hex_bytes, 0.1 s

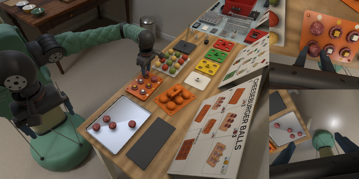R -266 440 264, 0 100 0, -76 0 -65, 110. L 39 658 716, 0 100 -1, -62 -1 -79, 35. Base. Camera 1579, -3 75 66, 100 4 0

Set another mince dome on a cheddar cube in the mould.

8008008008008008000007FC7FC808800800800B77800800800
